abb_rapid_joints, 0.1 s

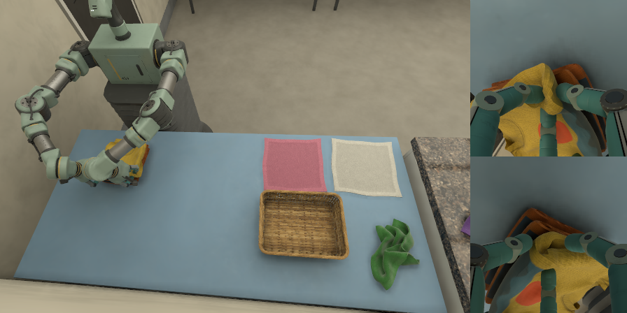R joints 98 11 -111 58 -97 116 2, 537 -94 874, -38 -1 -93, -93 -4 38, 40, tips 0 -28 146, 24 14 146, -24 14 147. L joints 97 6 -109 55 -98 116 9, 536 51 874, -37 0 -93, 93 5 -37, 12, tips 0 17 144, 11 -6 143, -11 -7 143. Torso joints 281. Base. Camera 969 612 1835, -49 -10 -87, -8 99 -7
T_ROB_R: MoveAbsJ [97.8,11.4,-110.7,58.3,-96.9,115.8,2.0], vmax, fine, tool0;
T_ROB_R: g_MoveTo 40.2;
T_ROB_R: Set_thumb [0.0,-28.1,146.3];
T_ROB_R: Set_index [24.3,14.0,146.4];
T_ROB_R: Set_middle [-24.4,14.0,146.6];
T_ROB_L: MoveAbsJ [96.8,6.2,-108.8,54.6,-97.6,116.4,8.8], vmax, fine, tool0;
T_ROB_L: g_MoveTo 12.5;
T_ROB_L: Set_thumb [0.0,17.2,144.1];
T_ROB_L: Set_index [10.7,-6.5,142.8];
T_ROB_L: Set_middle [-11.1,-6.8,142.6];
Set_torso [281.4];
Set_base [0.0,0.0,0.0];

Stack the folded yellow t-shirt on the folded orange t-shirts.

T_ROB_R: MoveAbsJ [99.8,13.0,-109.4,61.8,-97.6,114.0,5.0], vmax, fine, tool0;
T_ROB_R: g_MoveTo 40.0;
T_ROB_R: Set_thumb [0.0,-28.1,146.4];
T_ROB_R: Set_index [24.0,13.8,146.3];
T_ROB_R: Set_middle [-24.8,14.4,146.2];
T_ROB_L: MoveAbsJ [98.9,7.6,-107.7,58.3,-98.4,114.7,12.0], vmax, fine, tool0;
T_ROB_L: g_MoveTo 16.7;
T_ROB_L: Set_thumb [0.0,17.7,145.5];
T_ROB_L: Set_index [13.7,-7.6,144.9];
T_ROB_L: Set_middle [-14.1,-7.8,144.6];
Set_base [0.0,0.2,0.0];
